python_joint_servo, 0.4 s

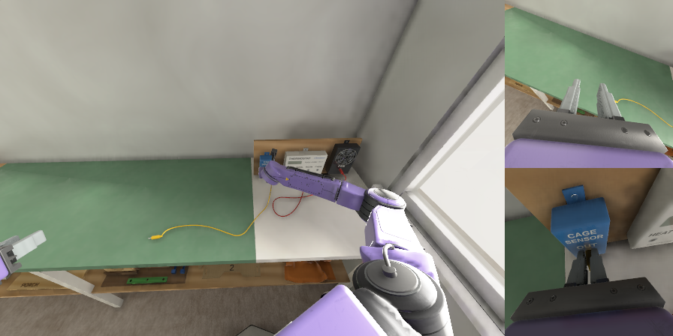R joints 51 62 117 97 6 74 51, 639 -409 78, 66 -34 -67, -45 -89 0, 12. L joints 107 95 81 133 48 54 25, 527 317 281, 84 -17 -52, -20 -98 0, 34. Torso joints 734. Base. Head -29 41. Camera 124 -41 658, 66 -36 -66, -48 -88 0
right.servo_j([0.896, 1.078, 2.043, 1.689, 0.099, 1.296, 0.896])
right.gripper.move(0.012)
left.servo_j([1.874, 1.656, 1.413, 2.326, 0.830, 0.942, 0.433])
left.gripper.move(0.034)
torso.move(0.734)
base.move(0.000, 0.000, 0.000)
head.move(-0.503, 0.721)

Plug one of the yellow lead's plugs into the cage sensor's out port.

right.servo_j([0.895, 1.078, 2.042, 1.694, 0.095, 1.300, 0.899])
right.gripper.move(0.028)
head.move(-0.501, 0.721)
